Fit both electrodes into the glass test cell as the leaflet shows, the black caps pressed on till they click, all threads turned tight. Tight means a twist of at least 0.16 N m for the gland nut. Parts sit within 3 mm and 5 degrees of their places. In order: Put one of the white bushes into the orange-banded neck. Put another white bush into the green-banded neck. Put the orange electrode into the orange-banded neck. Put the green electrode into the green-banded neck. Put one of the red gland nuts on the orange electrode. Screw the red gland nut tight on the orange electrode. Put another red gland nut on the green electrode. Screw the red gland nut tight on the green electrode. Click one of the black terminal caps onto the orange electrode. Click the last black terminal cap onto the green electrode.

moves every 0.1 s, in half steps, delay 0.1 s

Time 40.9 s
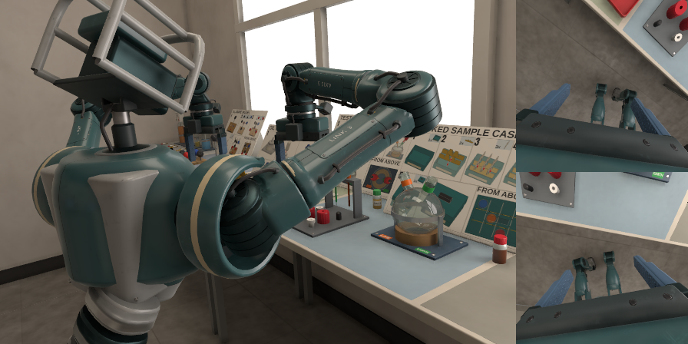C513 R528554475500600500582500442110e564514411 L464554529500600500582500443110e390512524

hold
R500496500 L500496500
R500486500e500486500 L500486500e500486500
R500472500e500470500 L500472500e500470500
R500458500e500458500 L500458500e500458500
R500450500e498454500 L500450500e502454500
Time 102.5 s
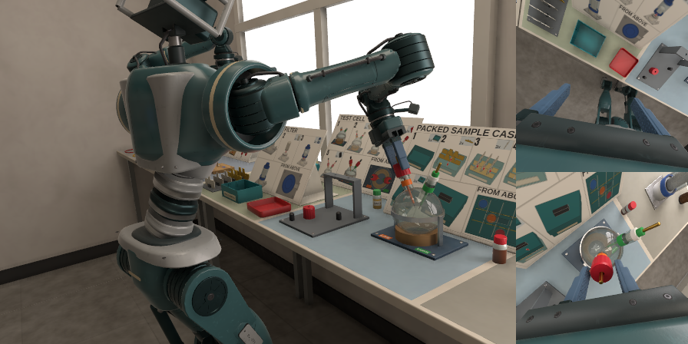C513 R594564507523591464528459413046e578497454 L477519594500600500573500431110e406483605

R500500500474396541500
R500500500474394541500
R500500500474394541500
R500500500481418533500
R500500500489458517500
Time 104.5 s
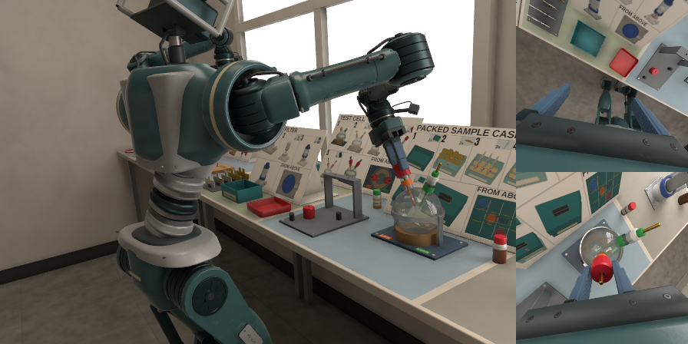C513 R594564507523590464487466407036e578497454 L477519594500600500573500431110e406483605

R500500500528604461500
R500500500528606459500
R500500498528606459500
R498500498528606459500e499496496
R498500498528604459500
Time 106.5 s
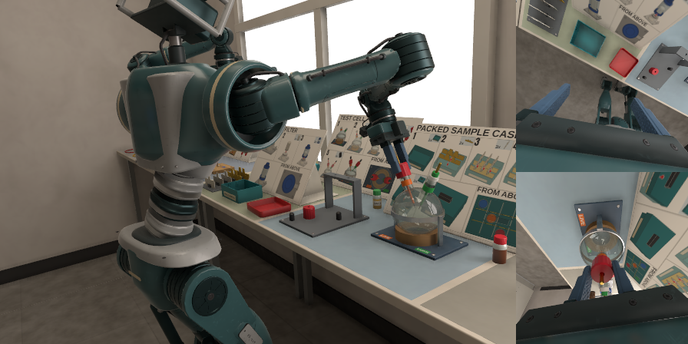C513 R594565507523590464591493541036e578497454 L477519594500600500573500431110e406483605

R498500500512544483500
hold
hold
hold
R498500500500498502510
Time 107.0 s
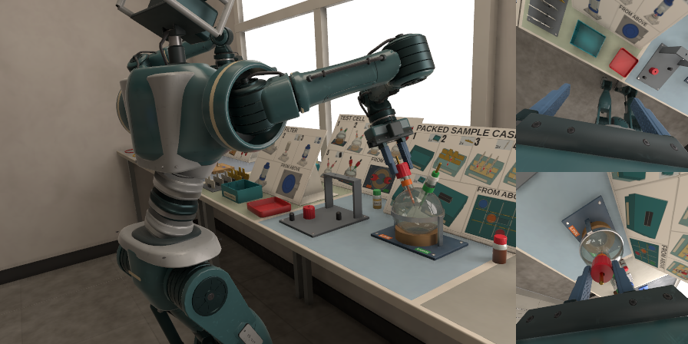C513 R594565507523590464595488530036e578497454 L477519594500600500573500431110e406483605

R498500500500498502509
hold
R500500500502500500500
R500500500495478507500
R500500500485438524500
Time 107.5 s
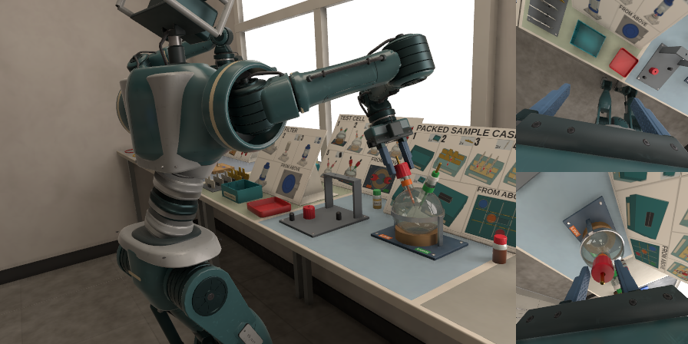C513 R594565507523591464593491535045e578497453 L477519594500600500573500431110e406483605

R500500500477408536500e498494502
R500500500474396541500
R500498500474394541500
R500500500474394541500
R500500500474396541500
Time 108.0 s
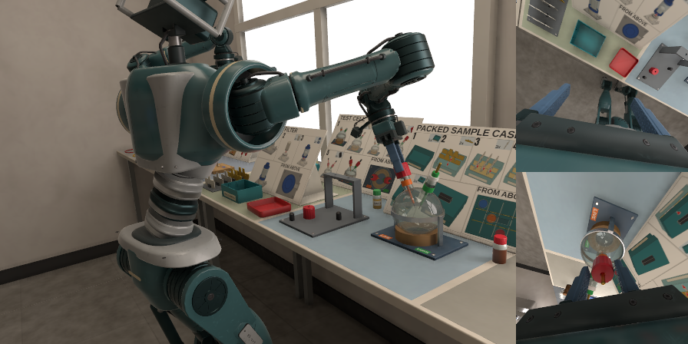C513 R594564507523591464528529591045e578497454 L477519594500600500573500431110e406483605

R500500500475396543500
R500500500475396543500e498494502
R500500500475394543500
R500500502476394540500
R500500500474396541500
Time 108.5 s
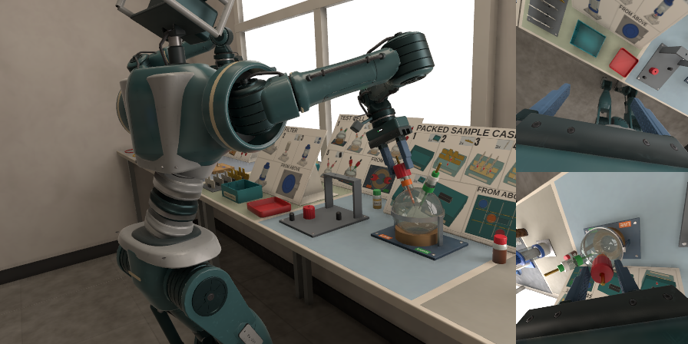C513 R594564507522591464434541563045e578496454 L477519594500600500573500431110e406483605

R500500498474396541500
R500500500474394541500
R500500500475394543500
R500500500475396543500e500496498
R500500500474396541500
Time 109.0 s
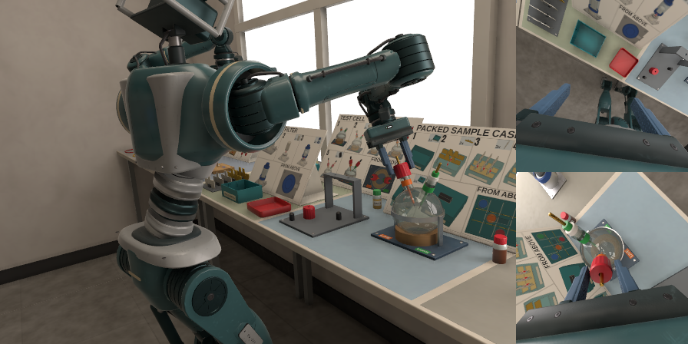C513 R594565507522591464405513473045e578497454 L477519594500600500573500431110e406483605

R500500502476394540500
R500500500476396540500
R500500500474396541500
R500500500474394541500e498496502
R500500500475396543500
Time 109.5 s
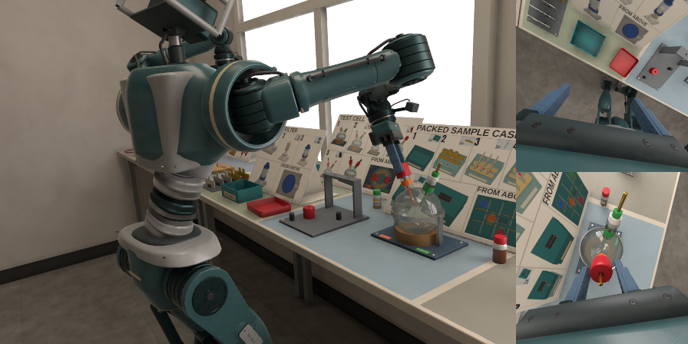C513 R594565507523591464468472409045e578497454 L477519594500600500573500431110e406483605

R500498500475396543500
R500500500474396541500
R500502500474396541500
R500500500474394541500e500498500
R500500500474394541500
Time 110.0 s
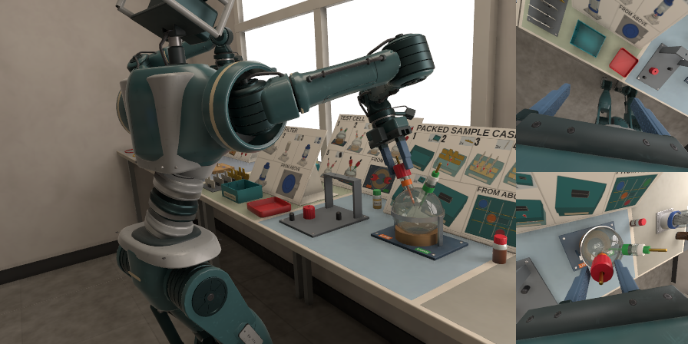C513 R594565507522591464563458434045e578497454 L477519594500600500573500431110e406483605

R500500500474394541500
R500500500479416534500
R500500500489458517500
R500500500497488505500
hold
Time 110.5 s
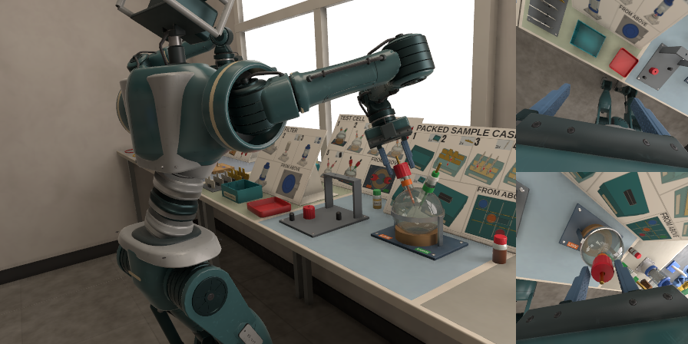C513 R594565507523591464595471486045e578497454 L477519594500600500573500431110e406483605

R500500500500500500460
R500500500500502500460
R500500500500502500460
R498500500500500500490
R498500500506522492490
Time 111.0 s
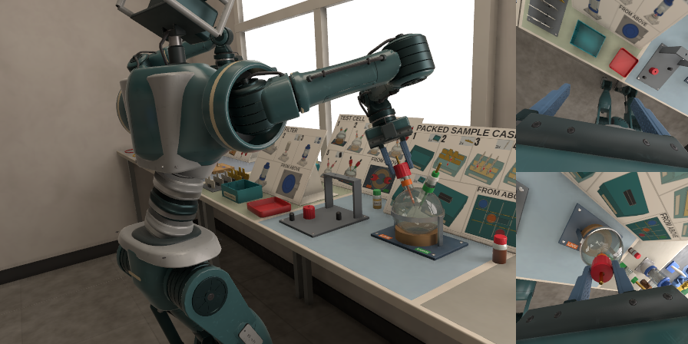C513 R594564507523590464594470485036e578497454 L477519594500600500573500431110e406483605

R498500500515560476490e498494502
R498500500523590464500
R498500500526602461500
R498500500526602461500
R498500500526602461500
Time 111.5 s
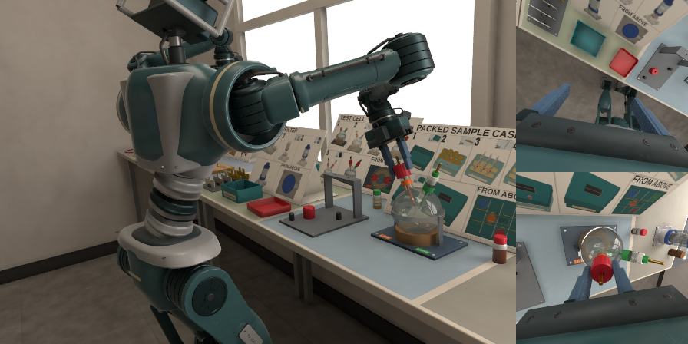C513 R594565507523590464548457423036e578497454 L477519594500600500573500431110e406483605

R500500500526602461500e500496498
R500500500526602461500
R500500500522582468500
R500500500512544483500
hold
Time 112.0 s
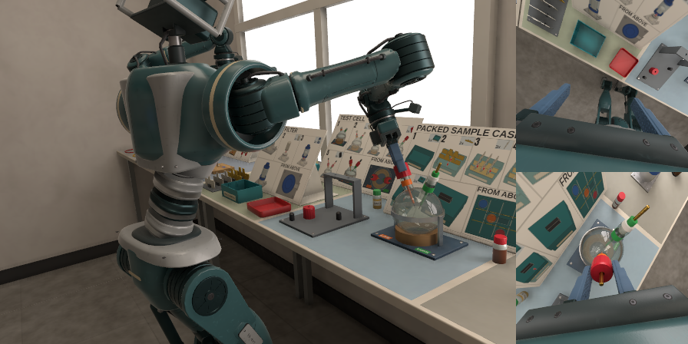C513 R594565507523591464474470408037e578497454 L477519594500600500573500431110e406483605

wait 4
R500498498
hold
hold
hold
R502498498506524490500
R502498498511544483500
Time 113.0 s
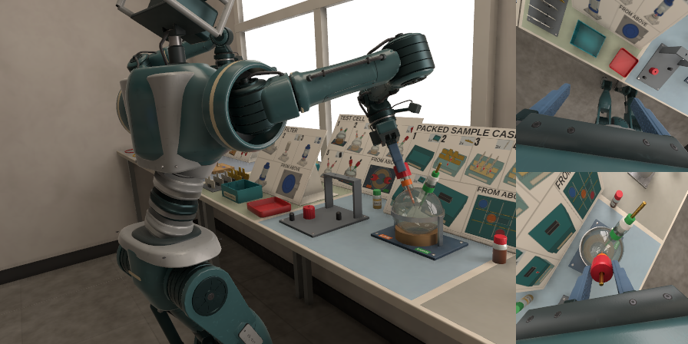C513 R594565507523591464468472409036e578497454 L477519594500600500573500431110e406483605

R500498498509536486500
R498500498
hold
hold
R496500499502506500512
hold
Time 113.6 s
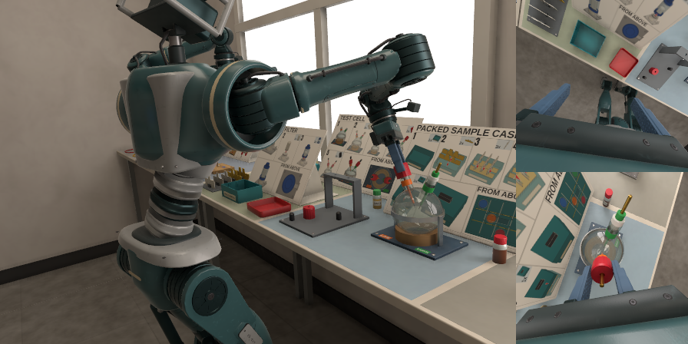C513 R594565507523590464454478414036e578497453 L477519594500600500573500431110e406483605

hold
hold
hold
hold
R497486505
R492470512
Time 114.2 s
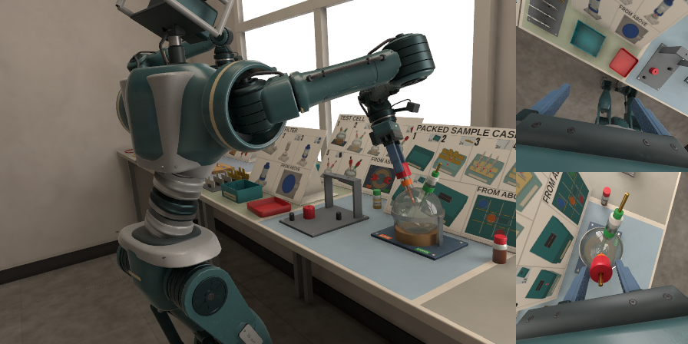C513 R594564507522591464452478415048e578497453 L477519594500600500573500431110e406483605

R487444525
R477432534500498500504e489464525
R457460547505492505500
R434506554509488510500
R425542556511484512500
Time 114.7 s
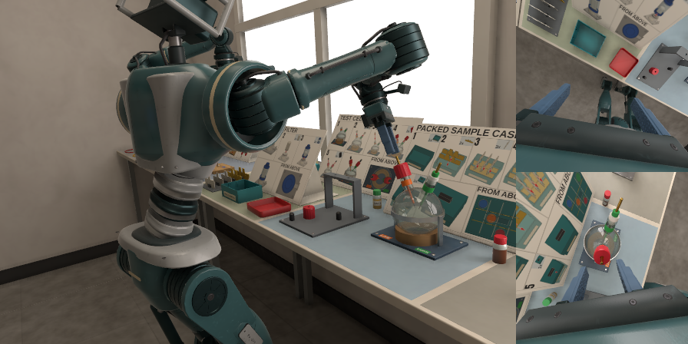C513 R586553515522592467455480413052e576492460 L477519594500600500573500431110e406483605

R425554556513482511500
R424558554513484513500
R422558555513484513500
R422558555513484513500e497528542
R423558557515482513500e494526545
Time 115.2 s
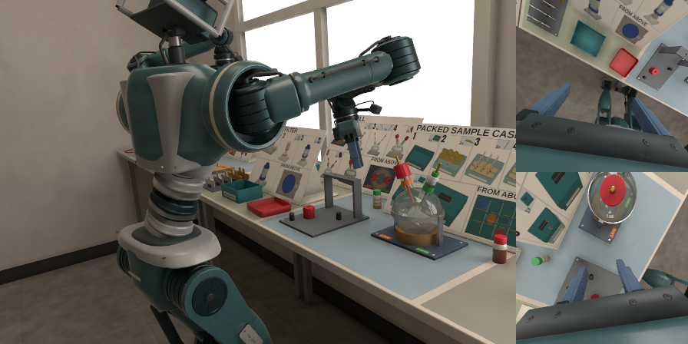C513 R564569531514597482473486405052e576499471 L477519594500600500573500431110e406483605

R425556556515482513500
R424556554513482513500
R424556554513484513500
R424558554513484513500
R429560549513486513500
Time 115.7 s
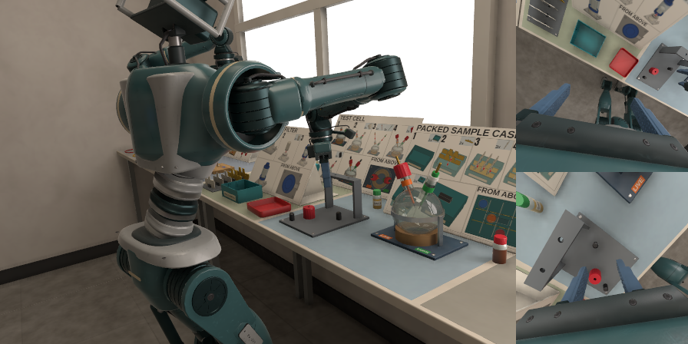C513 R547583544506600493487494401052e573509483 L477519594500600500573500431110e406483605

R440562542510486510500
R465552524508492506500
R488540509
R500522500
hold
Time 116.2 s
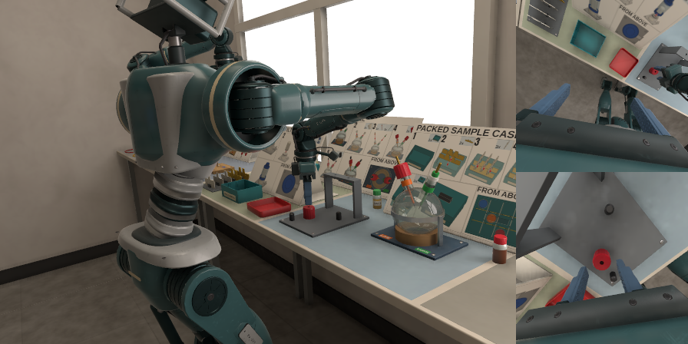C513 R536596551500600500495500400052e570517488 L477519594500600500573500431110e406483605

hold
hold
hold
R502516500
R502532500
R500540500
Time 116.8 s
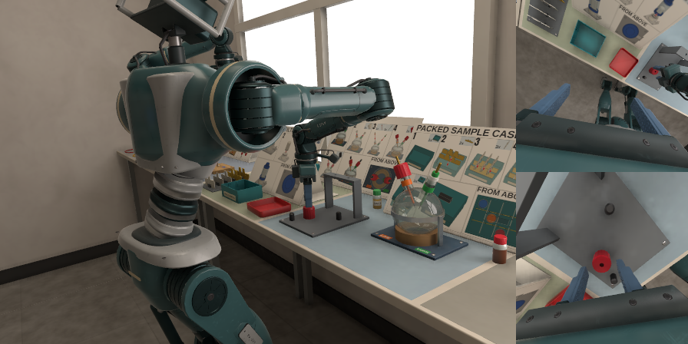C513 R536599551500600500495500400052e570519489 L477519594500600500573500431110e406483605

R500536500
R500522500
R500508500
hold
R498500500500500500460
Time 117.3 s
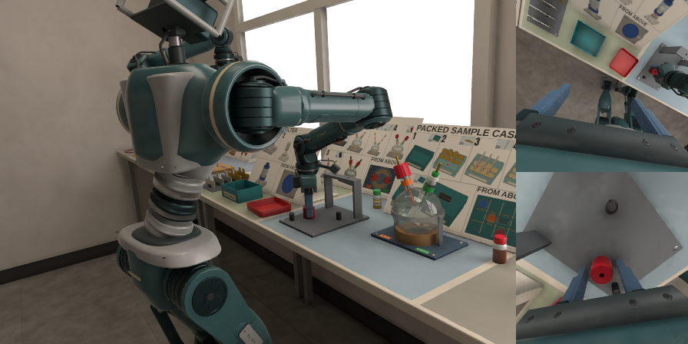C513 R537605551500600500495500400052e569522489 L477519594500600500573500431110e406483605

R500500500500500500460
R500500500500500500460
R500500500500500500463
hold
hold
hold
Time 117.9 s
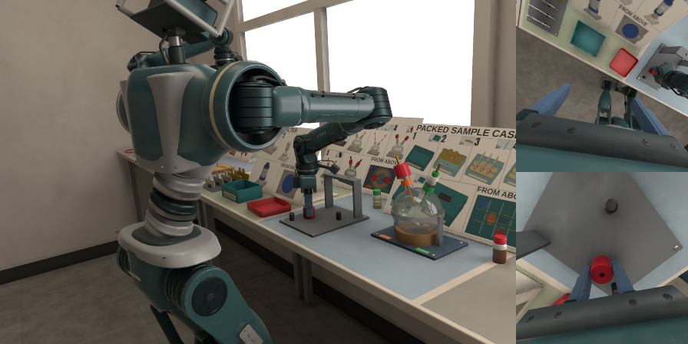C513 R537605551500600500495500400036e569522489 L477519594500600500573500431110e406483605

R500484500
R500464500
R502436502
R502414500e508444492
R505398497
R509392494500498500500
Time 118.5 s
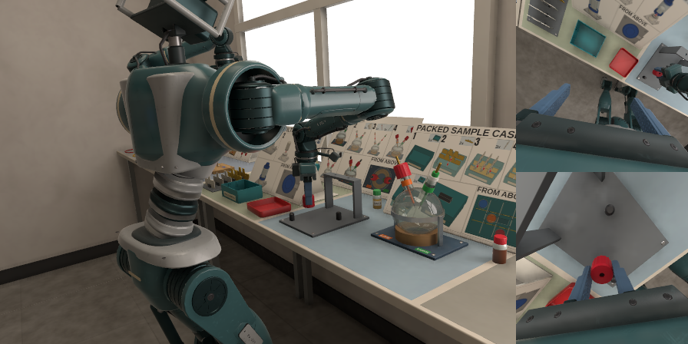C513 R537590551500600501495501400036e571511487 L477519594500600500573500431110e406483605

R517398486502496500500
R527404475502496502500
R541412462505494503500
R550424452507492503500
R560440441509492502500
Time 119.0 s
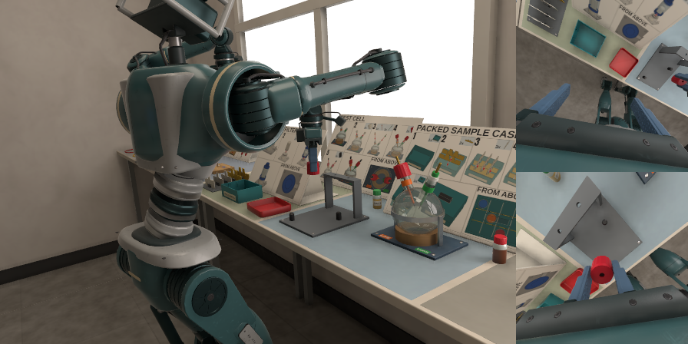C513 R545563543498600505500505400036e576500472 L477519594500600500573500431110e406483605

R565454436509492504500
R570466431509490504500
R572474428511490504500e503506388
R572478428511490504500e495508390
R572478428509490504500e489510396
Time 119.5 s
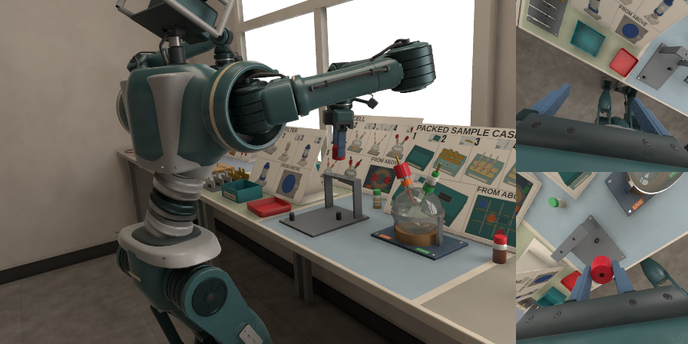C513 R561554527494599513507514401036e578501443 L477519594500600500573500431110e406483605

R576478427509490504500
R574478430511490504500
R574478428511488504500
R573476426509488504500
R574476428509490504500
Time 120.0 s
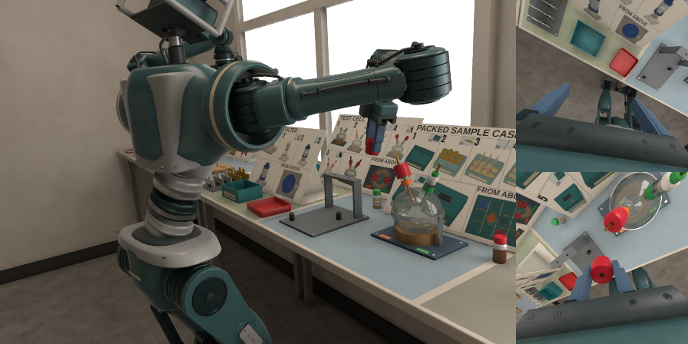C513 R582547507487596523517525405036e573505421 L477519594500600500573500431110e406483605

R572478428511490504500
R572478428511490504500
R573478426511488504500
R574478428509488504500
R570482431509490504500
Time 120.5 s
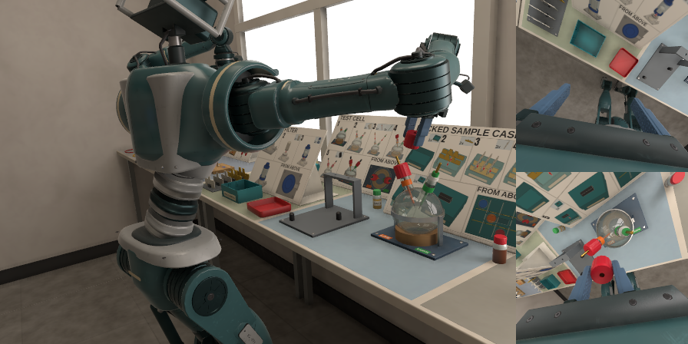C513 R599542490481593531524535410036e569508411 L477519594500600500573500431110e406483605

R556508448509492502500e494496493
R541534466509492502500e497502495
R518542490504494501500
R501536504
R496520509
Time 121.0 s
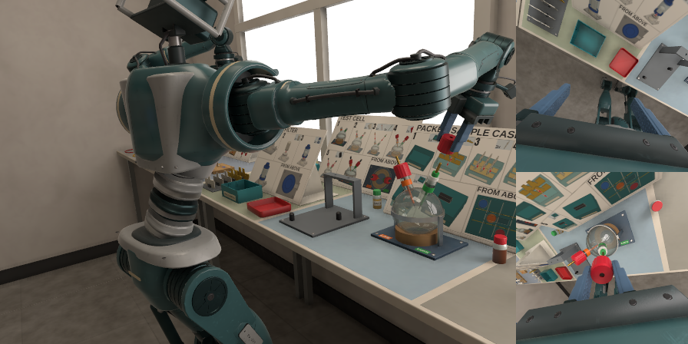C513 R610547481476590536529542414036e568509410 L477519594500600500573500431110e406483605

R497508505
hold
R500500500
hold
hold
R498504502502496498500
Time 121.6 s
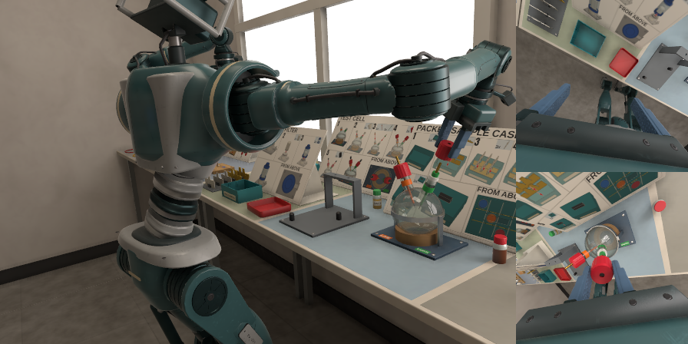C513 R610548482477591536529541414036e568509410 L477519594500600500573500431110e406483605

R498508502503490497500
R497512503503486495500
R497514505503484495500
R495516507505482493500
R495516507505482493500
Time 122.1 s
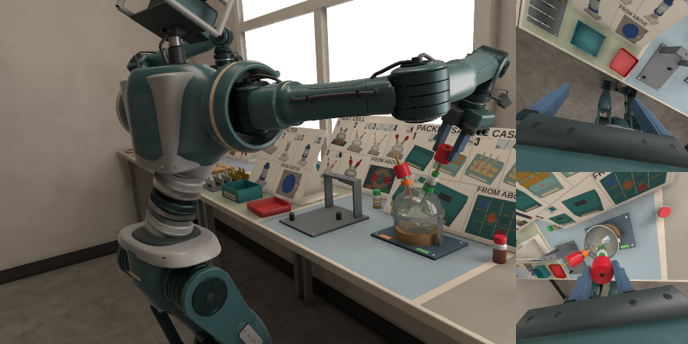C513 R609551483476590536541542419036e568509411 L477519594500600500573500431110e406483605

R495516505505484493500
R495520505505484495500
R494526510503488497500
R493532514502494498500
R491534514
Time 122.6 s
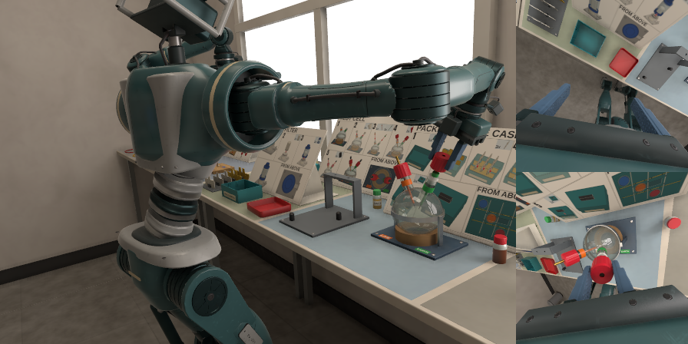C513 R607558485476590536552543426036e568511411 L477519594500600500573500431110e406483605

R491532512
R492526512
R496520509502500498500
R497512505
hold
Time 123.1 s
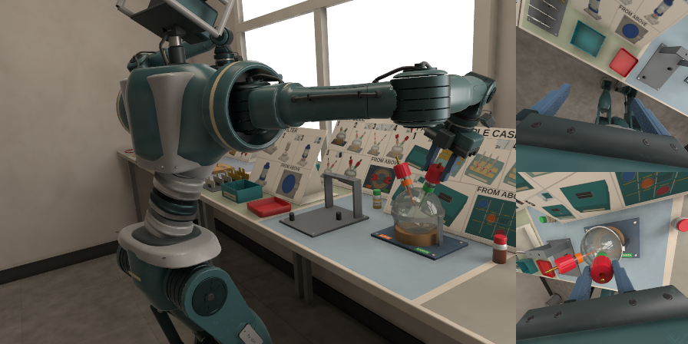C513 R606563487478591536552542426036e568512411 L477519594500600500573500431110e406483605

hold
R497504503489542517500
R497504503479584534500
R497504503474604541500
R497504503474604541500e500494502
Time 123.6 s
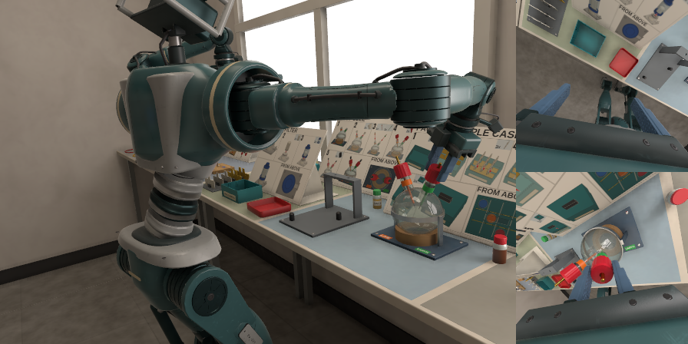C513 R606563487477590536505538408036e568512411 L477519594500600500573500431110e406483605

R497504503474606541500
R497504503472606541500
R497504503472606541500
R497504503475606543500
R497504503473606543500
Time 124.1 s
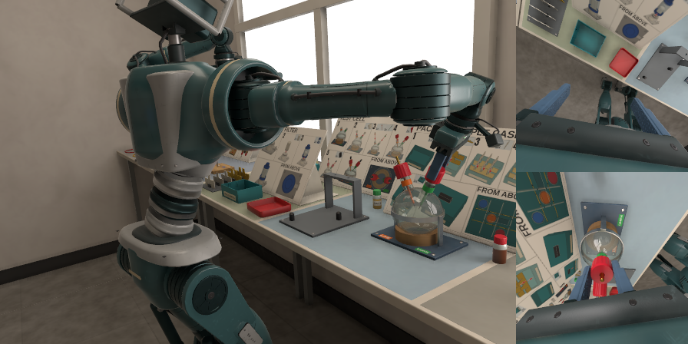C513 R606563487478590536419503442036e568511411 L477519594500600500573500431110e406483606

R497504503474604541500e500492502 Le500500498
R497504503474604541500
R497504505475606543500
R497504505473608543500
R497504503472606541500
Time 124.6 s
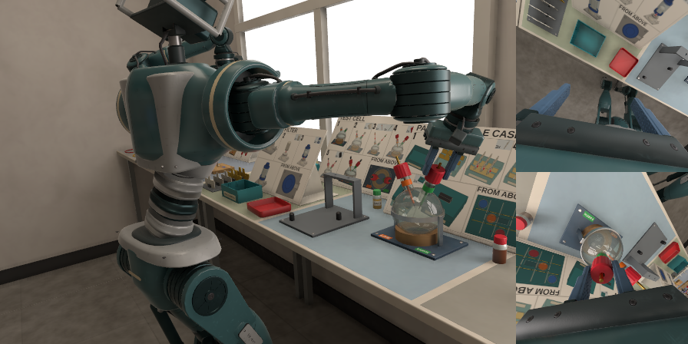C513 R606564487477590536417463541036e568510411 L477519594500600500573500431110e406483605

R497504503474606541500
R497504503474606541500
R497504505472606541500e501492504
R497504505472604541500
R497504503472606541500
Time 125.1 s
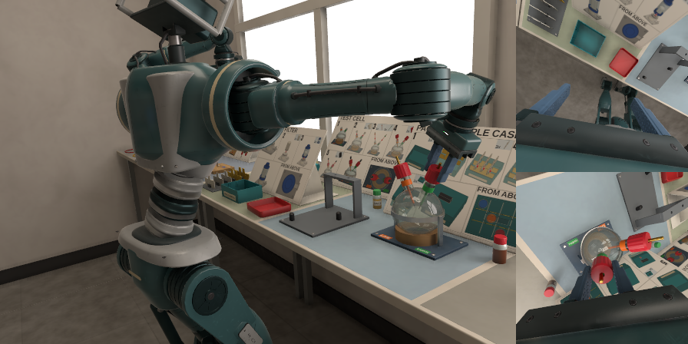C513 R606564487478590536490461591036e568509411 L477519594500600500573500431110e406482605

R497504503472606541500
R497504503473606543500
R497504503473606543500
R497504503473606543500e501492504
R497504503473606543500
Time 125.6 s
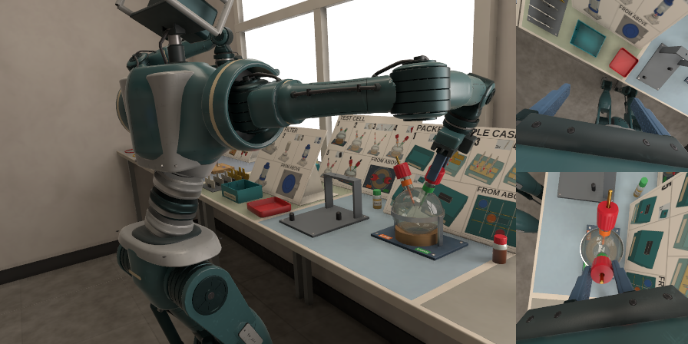C513 R606564487478590537578494562036e568509411 L477519594500600500573500431110e406482605

R497504503473606543500
R497504503473606543500
R497504503473604543500
R497504503474598541500
R497504503483564526500
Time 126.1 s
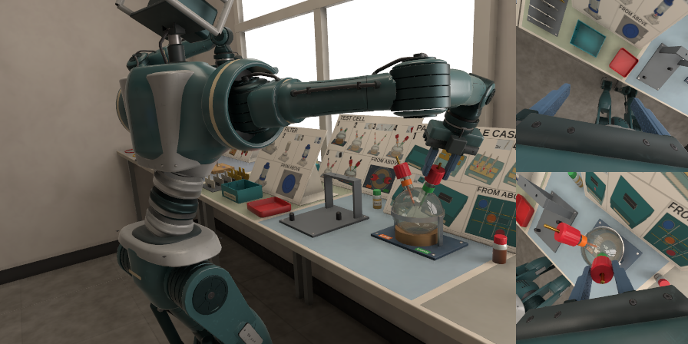C513 R606564487478590536588535468036e568508411 L477519594500600500573500431110e406482605

hold
R497504503497506503500
hold
hold
R497504503500500500510
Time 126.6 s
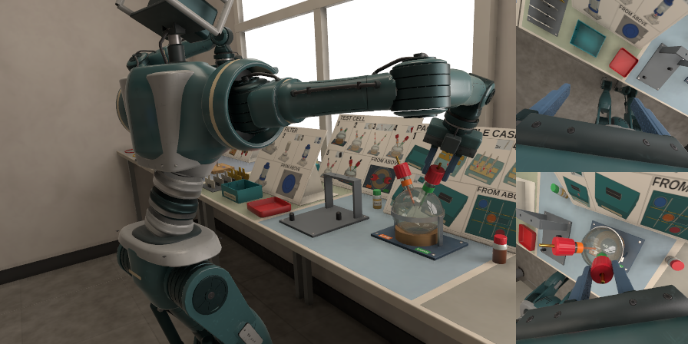C513 R606564487478590536585536462037e568508411 L477519594500600500573500431110e406482605

R497504503500500500509
hold
R500500500
R500500500502492498500
R500500500509458484500e501494504
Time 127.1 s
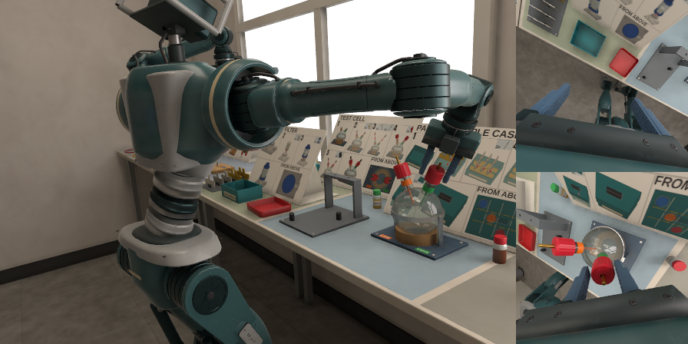C513 R606564488478591536586536464045e569508411 L477519594500600500573500431110e406482605

R500498500518420469500
R500498500524400462500
R502500500526396459500
R502500498526396459500
R500500498526396459500
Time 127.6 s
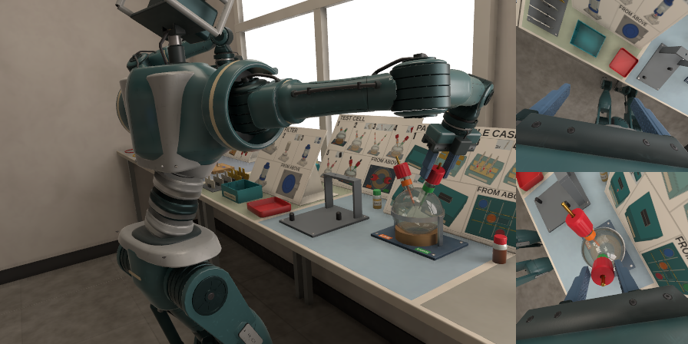C513 R606564488477591536584500554045e569509411 L477519594500600500573500431110e406483605

R500500500526396459500
R500500500526396459500
R500498500526394459500e498496500
R500500500526396459500
R500498500526396459500
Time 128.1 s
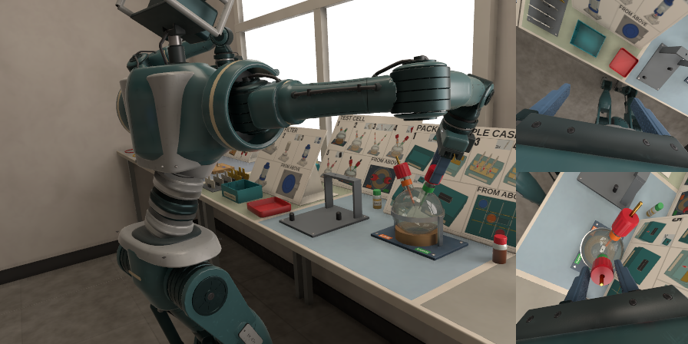C513 R606564488477591536511466593045e569509411 L477519594500600500573500431110e406483605

R500500498526396459500
R502500500526396459500
R502500500526396459500
R500500500526394459500
R500500500526396459500
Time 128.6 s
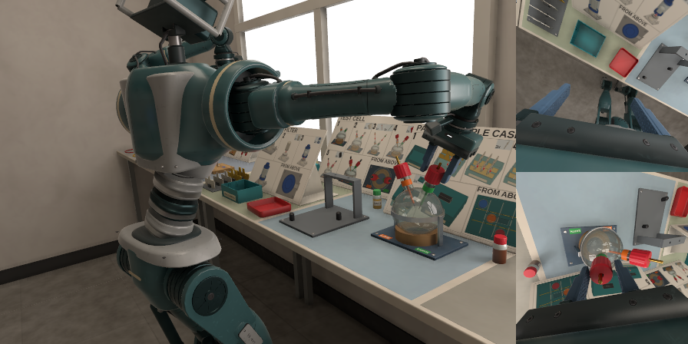C513 R606564488477591536417463542045e569510411 L477519594500600500573500431110e406483605

R500498500526396459500e498496500
R500500500526394459500
R500498500526396459500
R500500500526394459500
R500500500526396459500
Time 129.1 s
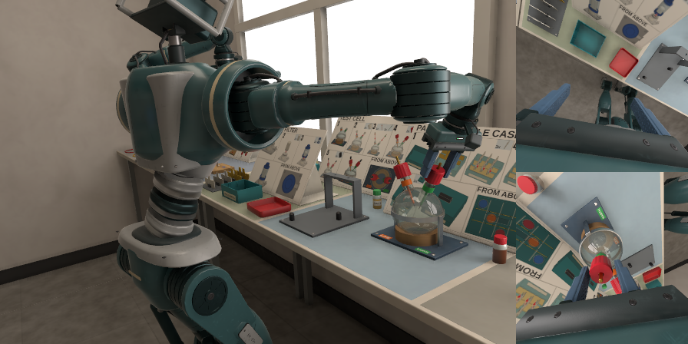C513 R606564488477591536414498450045e569511411 L477519594500600500573500431110e406483605

R500500500526396459500
R500500500526396459500
R500498500526394459500
R500500500526394459500e500496500 Le500502500
R502500500526396459500
